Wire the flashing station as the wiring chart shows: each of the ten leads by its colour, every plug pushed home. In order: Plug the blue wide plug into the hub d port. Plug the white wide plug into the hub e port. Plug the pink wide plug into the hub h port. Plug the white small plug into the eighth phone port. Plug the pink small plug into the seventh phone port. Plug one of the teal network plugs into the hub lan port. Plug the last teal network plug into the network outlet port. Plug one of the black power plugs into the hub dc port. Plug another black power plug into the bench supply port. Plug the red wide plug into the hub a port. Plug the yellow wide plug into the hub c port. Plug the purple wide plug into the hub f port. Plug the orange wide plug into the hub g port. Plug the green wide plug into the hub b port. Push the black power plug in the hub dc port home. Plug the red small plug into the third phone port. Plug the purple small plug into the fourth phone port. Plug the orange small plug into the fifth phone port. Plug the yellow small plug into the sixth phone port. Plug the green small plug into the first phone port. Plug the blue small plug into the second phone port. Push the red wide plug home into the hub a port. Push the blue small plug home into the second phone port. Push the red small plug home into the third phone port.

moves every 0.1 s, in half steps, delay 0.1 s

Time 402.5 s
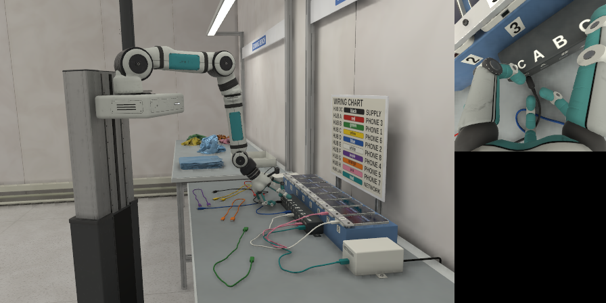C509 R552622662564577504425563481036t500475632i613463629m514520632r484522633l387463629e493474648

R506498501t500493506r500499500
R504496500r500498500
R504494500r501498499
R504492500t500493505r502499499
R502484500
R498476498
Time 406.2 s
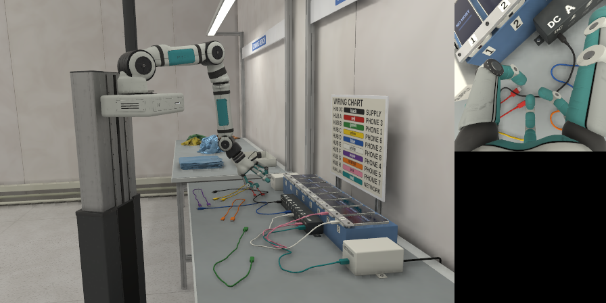C509 R535609689562578491421562498031t500476631i612464630m514519632r486518632l388464630e480460681

R476494518502532504500i500499500m499500500
R477496516502532502500t500503499i497501503m498498499r502498499l504501503
R477498516500532502500t500500501i500499500m500500501r500500501l499500499
R475498516502536504500
R474498521504542504500i502499498r499501501
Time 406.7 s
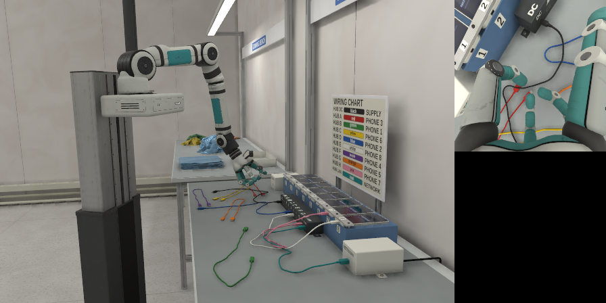C509 R529609693555580476423560521028t500478632i611464631m512518632r487518632l389464631e475460687

R470498525504548504500m501501500
R465498528505556506500
R461498528505562506500
R459498530506566503500
R459498530506568503500
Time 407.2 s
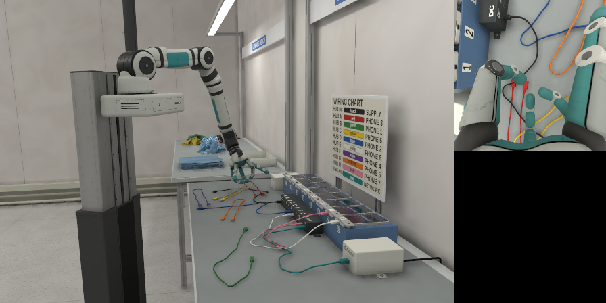C509 R520608701534583456442555560030t500477633i613463629m513519632r486518633l387464629e470464692

R459498530506566503500
R459498530508566501500
R461498530508568501500
R461498528506568499500
R461498528506566499500
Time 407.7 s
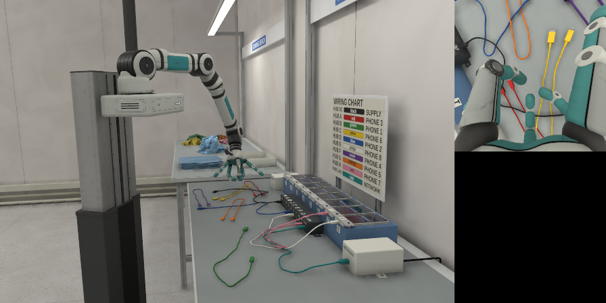C509 R508609710502587450491549586030t500477633i613463629m514519632r486518633l387464629e469471693

R461498528508566497500
R460498526508568495500
R460498526506568495500
R459500528506564495500
R453506531506560495500
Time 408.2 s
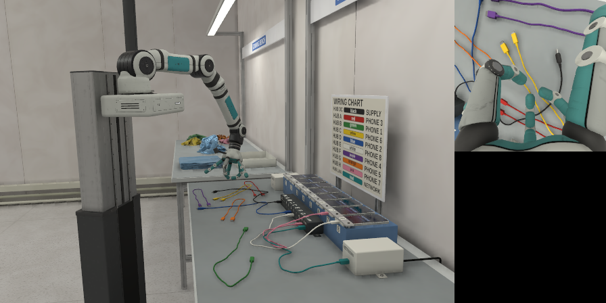C509 R496609719477590463547544577030t500477633i613463629m514519632r486518633l387464629e470473693

R451514531504550498500
R457518528502532498500
R470514519502516498500
R485504508
hold
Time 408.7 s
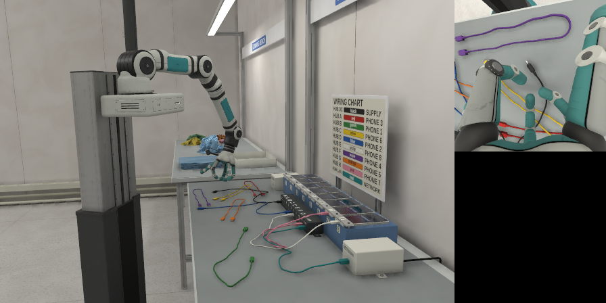C509 R485613727469591474570540558030t500477633i613463629m514519632r486518633l387464629e468473694

hold
hold
R489516493500498500500
R481532488500494500500
R477540486500492500500
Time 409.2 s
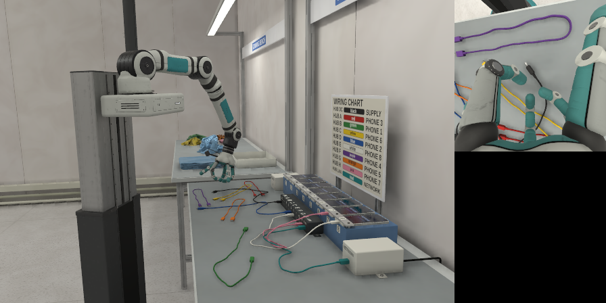C509 R484615727469591474570541559030t500477633i613463629m514519632r486518633l387464629e467474695

R479538488500494500500
R485532491500496500500
R493526495
R498522496
R498518498
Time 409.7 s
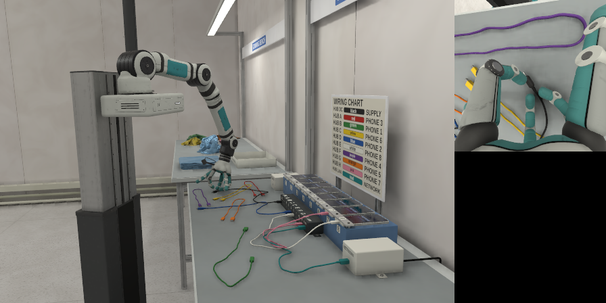C509 R480625725470591472567541562030t500477633i613463629m514519632r486518633l387464629e466483696

R498510498
hold
Rm500502502r500503501
hold
Rt500502500m500501502r502501501
Rt500505500m498498501r503498501
Rt500505500m497498501
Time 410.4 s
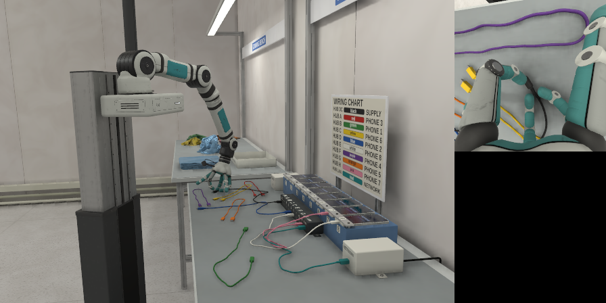C509 R481626725471592473567540562028t500477633i613463629m513517632r486516632l387464629e466484696

Rt500505500m497497501r504498501
Rt500505500m496497500r504497500
Rt500505500m496497500r504497500
Rt500501499m499500499r501500499
Rt500502498i499501501m498499498r502498498l502500502
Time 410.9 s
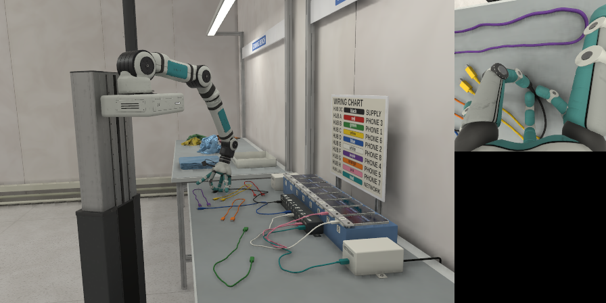C509 R481626725471592473567540562016t500485633i613463629m511513633r490513633l387464629e466484695

Rt500503498i495502504m497498498r503497498l506501505
R493504495i493502506
R493506495i494502505l506502505
Ri494502505l506502505
Ri494502505l506502505
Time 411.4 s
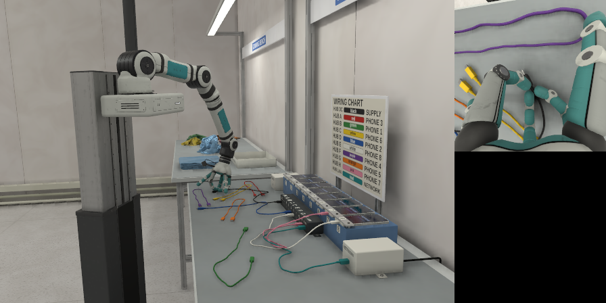C509 R481627725471592473567540562011t500488631i607465634m509511631r490511632l393465634e465484696

Ri494502504l506502504
Ri495502504l506502504
Ri497501502l505502503
Ri497501502l506502504
Ri500500499
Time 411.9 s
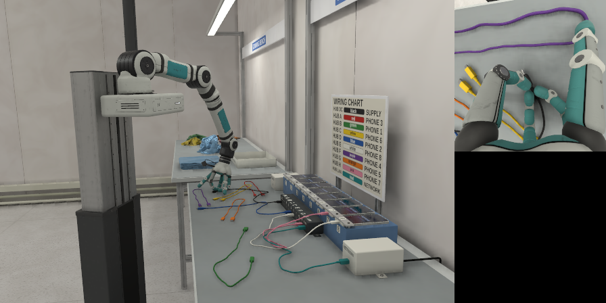C509 R481627725471592473567540562011t500488630i600468640m509511631r490510632l401468640e465484695

Ri499500500l504501502
Ri498500501
Ri495501503
hold
hold
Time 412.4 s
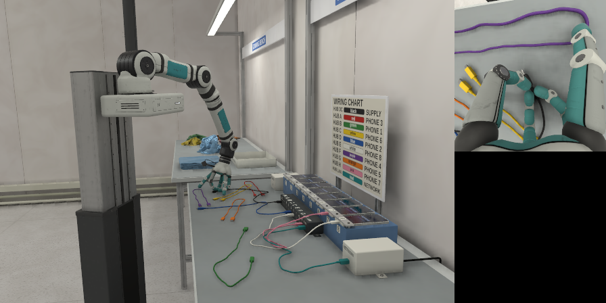C509 R481627725471592473567540562011t500488630i596469642m509511631r490510632l406469643e465484695

hold
R495504492
R495498492
R493490493
R495478494
R498470498t500501500m498498499
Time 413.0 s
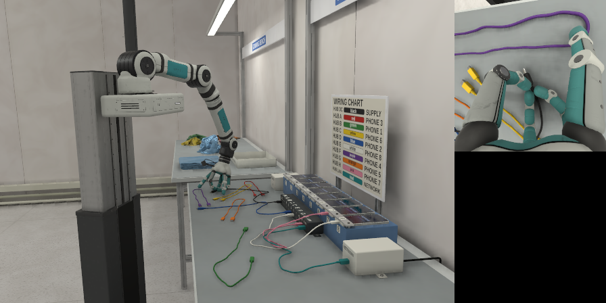C509 R480625725470591472567541562010t500489631i594469643m509511632r491510632l406469643e465483696

R500464500
R498462498
R500474498
Rt500499501i503500498m498499500r502500500l497499499
Ri505499497l495499497
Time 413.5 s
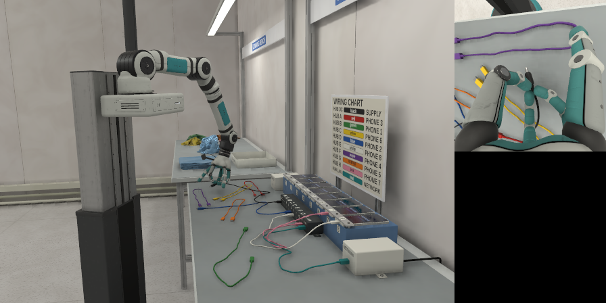C509 R480618725470591472567541562009t500490630i594469643m509511632r491509631l406469643e466475696

Ri506499496l495499497
R498498498i505498497l496499497
Rt500501500l497499498
R492490503500494500500i503499498l497499498
R485476514498484502500t500500501i503499498l496499498
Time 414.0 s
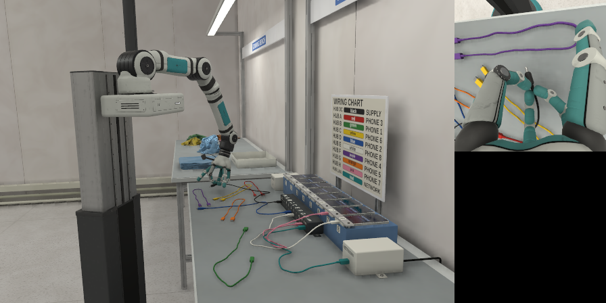C509 R480618725470591472567541562009t500489631i600467639m509511633r491509632l400468639e466475696

R476460524494474505500i504499497l495498497
R469446533492464505500i505499497l495498497
R469446537494458505500i505499497r502500500l496499497
R477458534494454503500i504499497l497499497
R485470530496452502500i504498497l496499496
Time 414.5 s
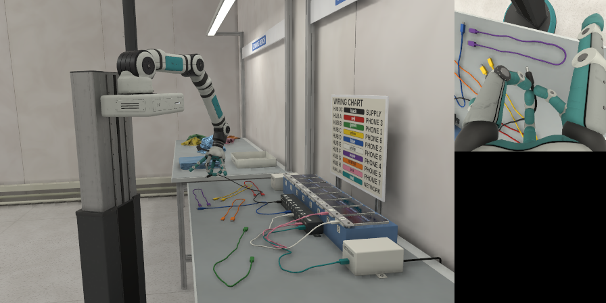C509 R474606733478589459543546578009t500489632i607466635m509511633r491509632l394465635e458471701

R491478529498454502500l498499498
R495482529498454500500i504498496l498499498
R495484529498454498500i502500498
R495484529498454498500l499500499
R495484527498452500500
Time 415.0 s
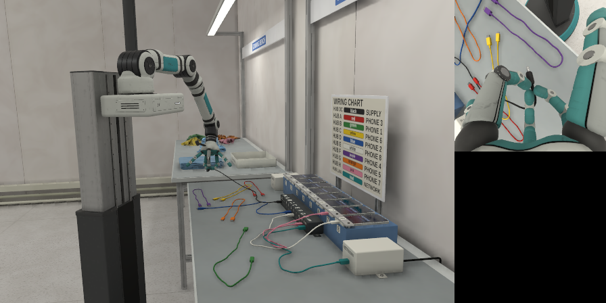C509 R473601741498587452504549587009t500489632i610464631m509511633r491509633l391464632e448471706

R495484527498452500500
R497484526498454498500
R502488522498454498500
R508492515500454500500i500499500
R513496509500454500500
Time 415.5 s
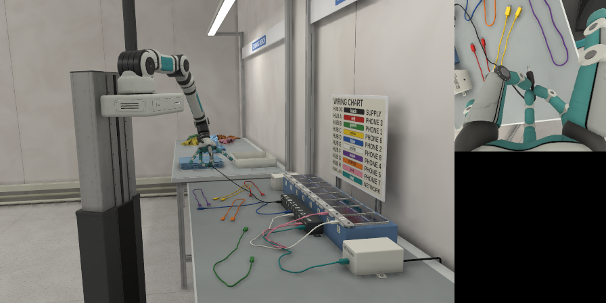C509 R473597749520586454465550579009t500489632i610465631m509511633r491509633l390465631e440470709

R519500506500452498500
R522502504500452498500
R522502504500454498500
R522502502498454498500
R522502504500454498500
